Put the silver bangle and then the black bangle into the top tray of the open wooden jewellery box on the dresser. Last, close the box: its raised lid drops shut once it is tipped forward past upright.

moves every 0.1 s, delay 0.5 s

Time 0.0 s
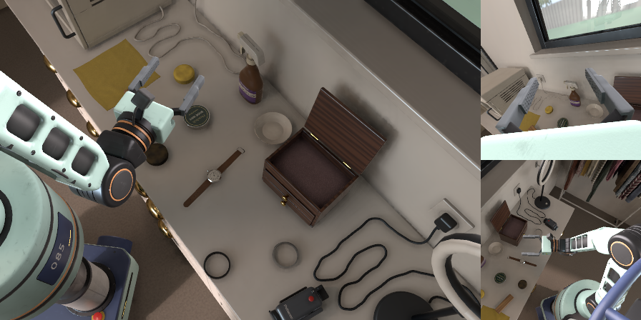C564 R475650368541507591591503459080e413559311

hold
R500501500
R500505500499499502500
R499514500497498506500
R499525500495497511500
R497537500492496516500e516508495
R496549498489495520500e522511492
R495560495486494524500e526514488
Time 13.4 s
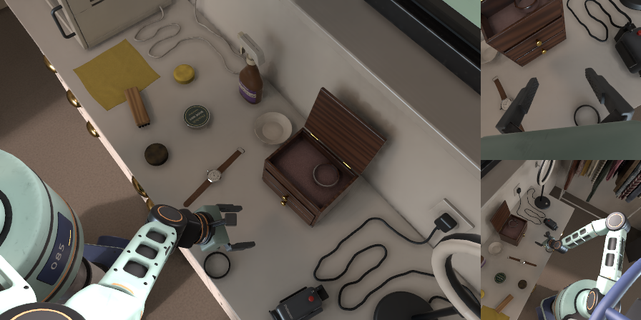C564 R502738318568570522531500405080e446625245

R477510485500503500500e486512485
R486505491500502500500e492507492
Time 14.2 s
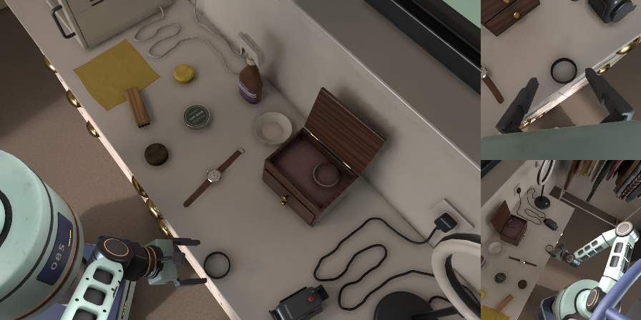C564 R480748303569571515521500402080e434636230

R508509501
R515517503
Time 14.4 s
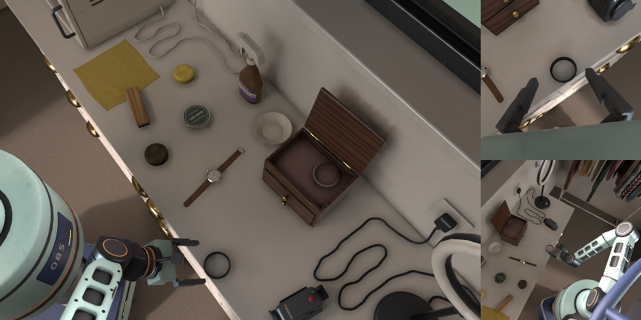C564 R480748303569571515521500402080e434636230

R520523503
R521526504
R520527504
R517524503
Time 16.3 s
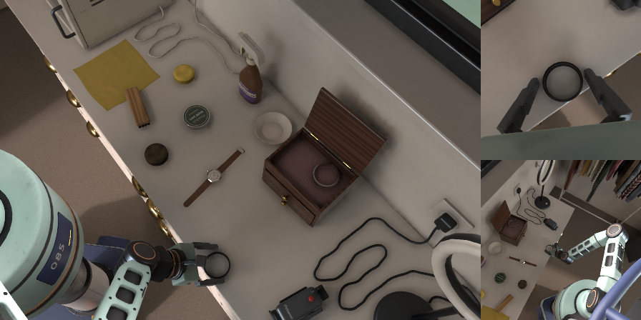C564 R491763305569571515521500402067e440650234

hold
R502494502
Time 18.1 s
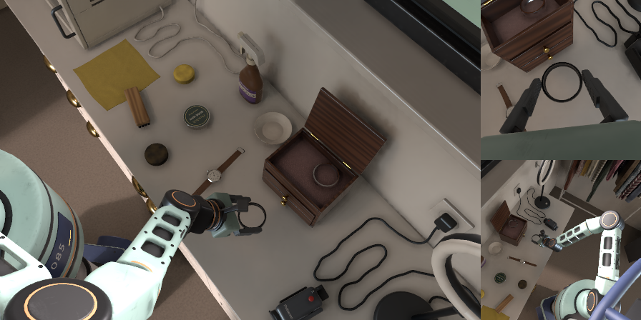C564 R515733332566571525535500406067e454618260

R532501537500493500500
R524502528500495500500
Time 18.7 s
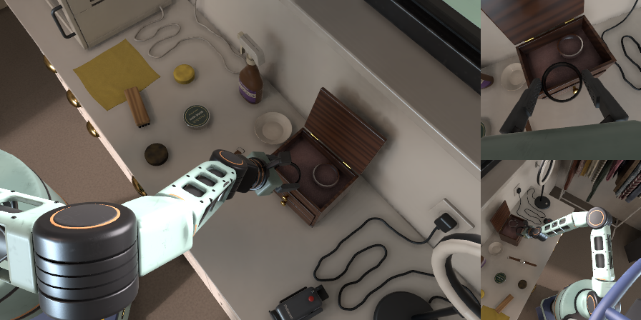C564 R535726355562571534549500413067e462616281

hold
hold
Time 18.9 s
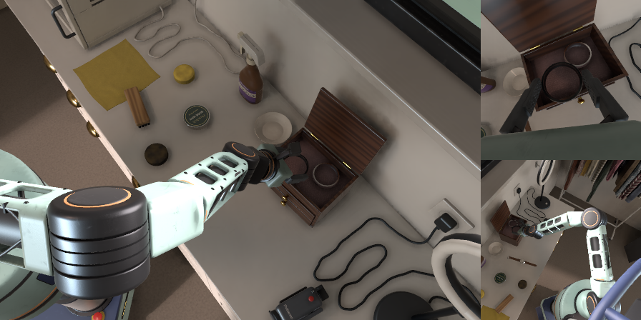C564 R539727359561571536551500414067e463617285

R500506500e502505501
R500513501e504511501
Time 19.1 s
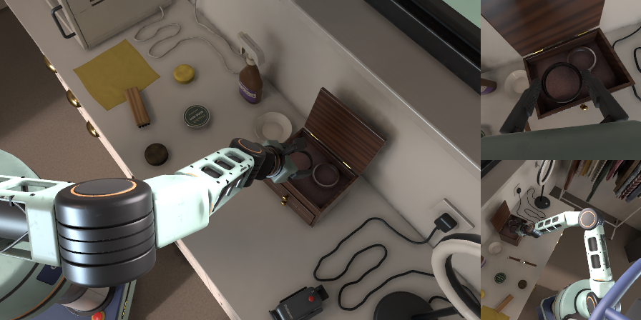C564 R541727361560571537552500415067e464617286

R500522501e506519499
R500527501e507525497
R499527500e507527496
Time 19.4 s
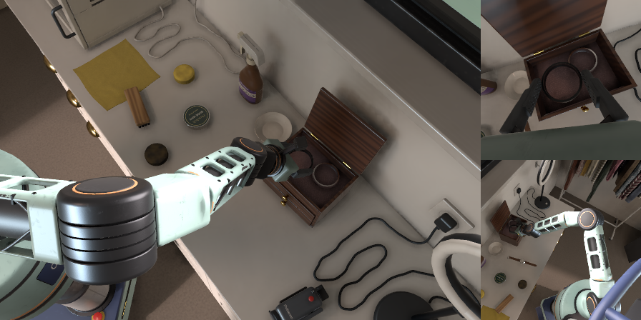C564 R541727361560571537552500415067e464617286

R500524500e506524496
R500518500e504518497
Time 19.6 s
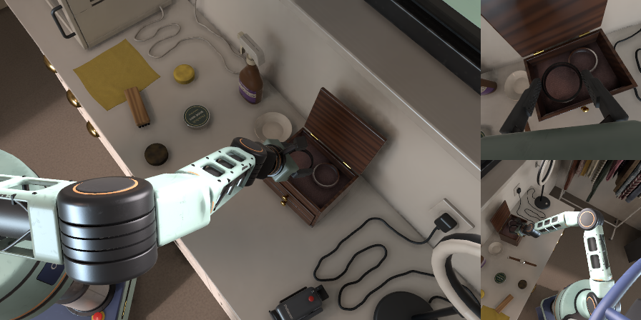C564 R541729361560571537552500415067e464618286

R500512500501500500510e503512499
R499507500501500500506e501507498
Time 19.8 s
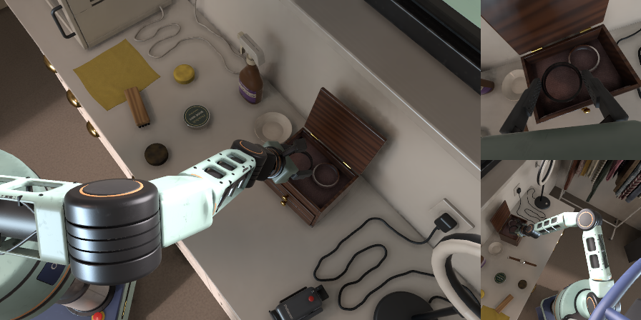C564 R541732361560571537552500415067e465622286

Re501504500
R499501500500500500500
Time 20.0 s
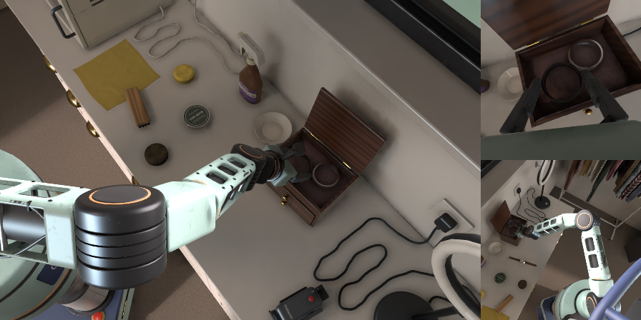C564 R541736361560571537552500415067e466626285

hold
hold
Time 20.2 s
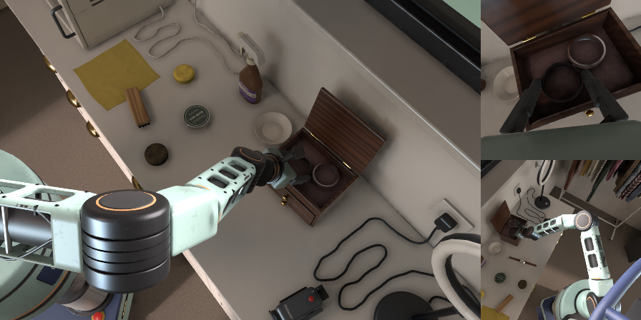C564 R541739361560571537552500415067e467628285

hold
hold
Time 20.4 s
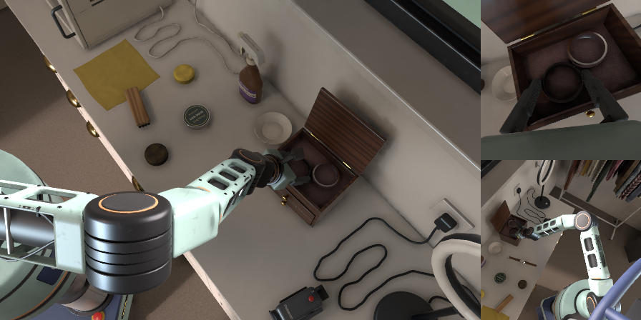C564 R541740361560571537552500415067e467629285

R500493500
R500484500
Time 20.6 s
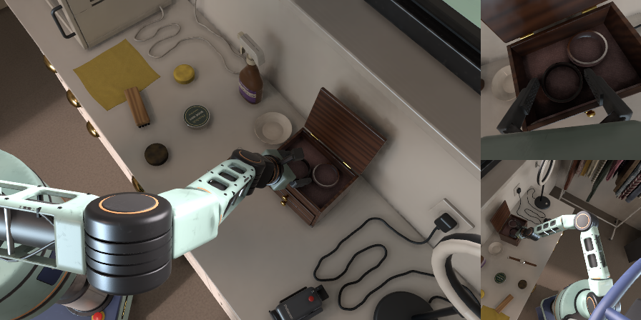C564 R541740361560571537552500415073e467629285

R501468501
R503454504500498499500
R510442509501496498500
R516435515503493497500
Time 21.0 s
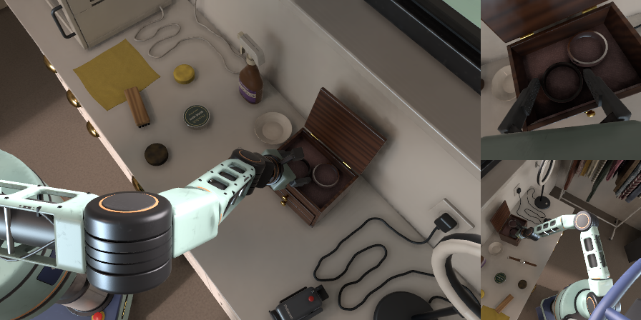C564 R541740361560571537552500415073e467629285

R521432520504491496500
R524431522504490495500
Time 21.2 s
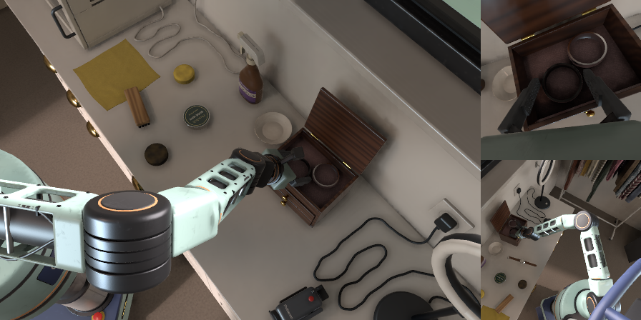C564 R541736361560571537552500415073e466625286

R525430524504489495500
R526433525504489495500
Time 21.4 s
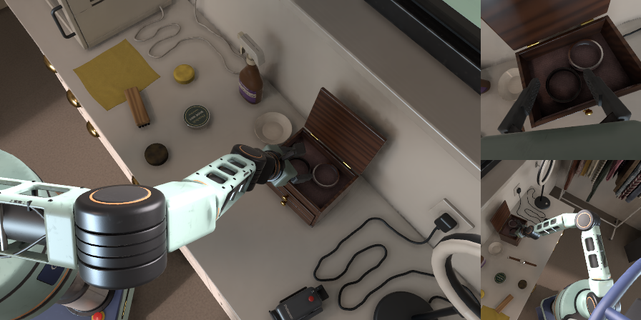C564 R541730362560570538553500415073e465619287

R529444528503491496500
R533459532502493497500
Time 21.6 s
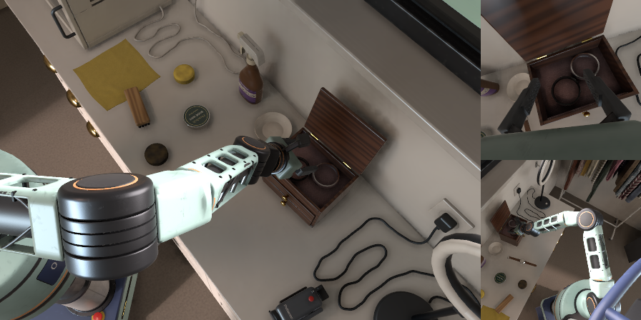C564 R545718365560568542557501418073e462612288

R533481532501496498500
R531497530
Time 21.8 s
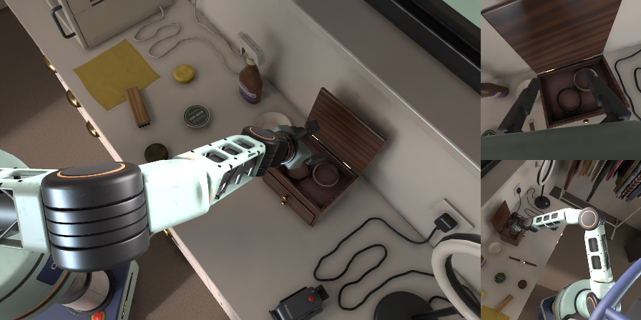C564 R548710368559566545560501420073e461607290

R525512524
R519518518
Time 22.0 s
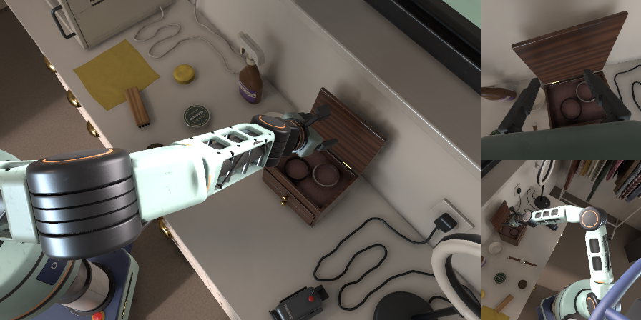C564 R552700371558564550565501424073e459604293

R513519513
R508515508
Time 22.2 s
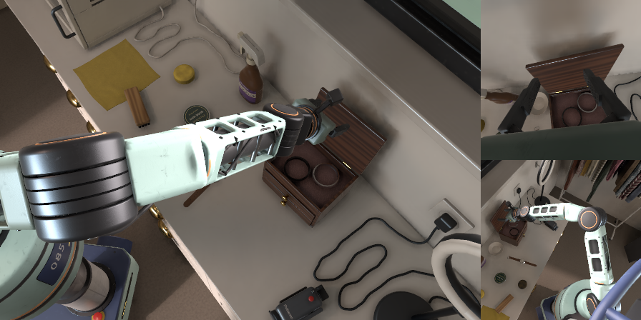C564 R558693378557562553568500427073e460603299

R504509504
hold
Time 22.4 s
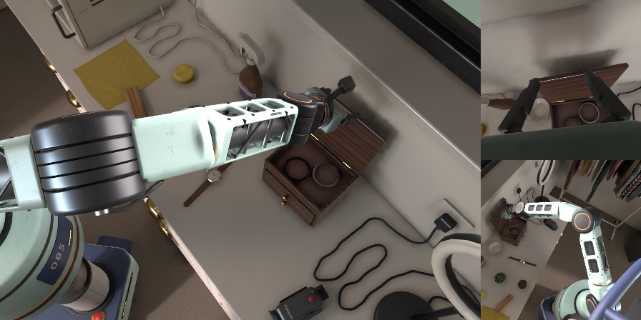C564 R562693381557562554569500427073e462606305

hold
hold
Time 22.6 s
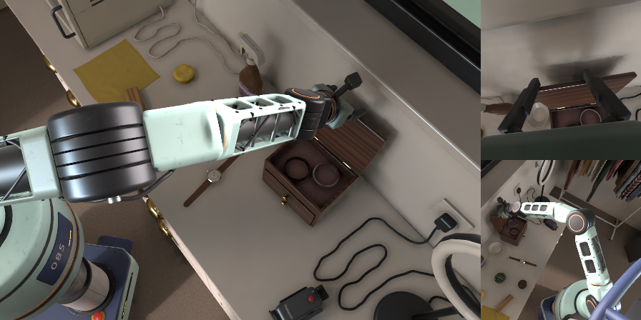C564 R565696384557562554569500427073e464610308

R498500498
R494499495
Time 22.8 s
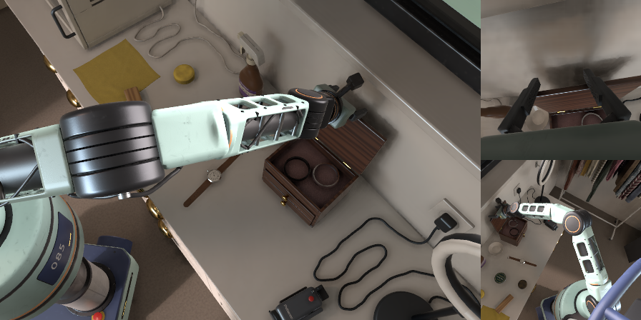C564 R566699385557562554568500427073e465612308

R488498489
R482498483
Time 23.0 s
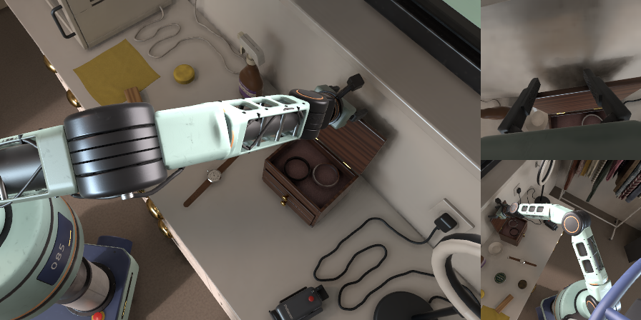C564 R566699385557562554568500427073e465612309

R475499477
R470500472
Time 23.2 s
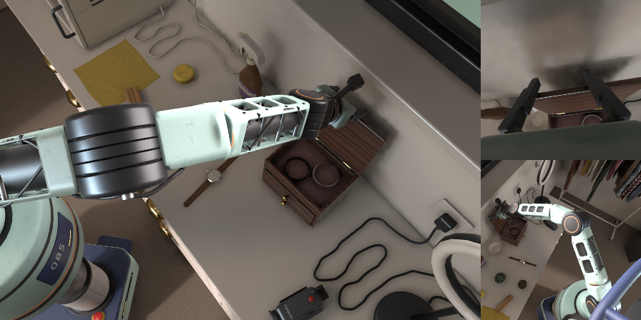C564 R566699385557562554568500427073e465612308

R466503468
R465504466500499500507
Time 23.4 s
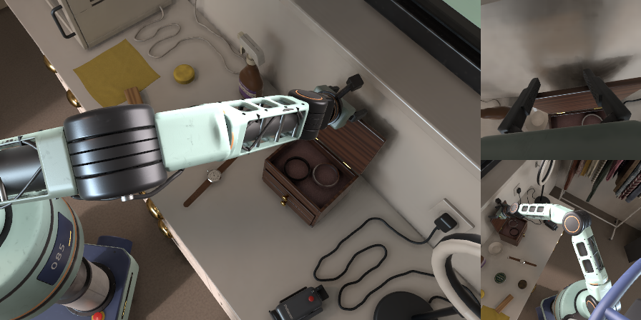C564 R565699384557562554568500427073e464611307

R463499465499499501500
R461492464498499502500
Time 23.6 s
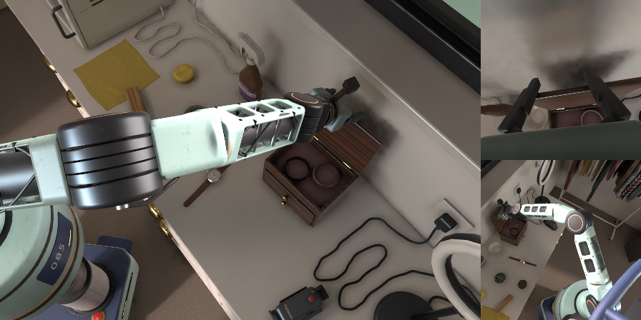C564 R562699381558562554568500427073e463610302

R462482465497500503500
R464478467497500504500
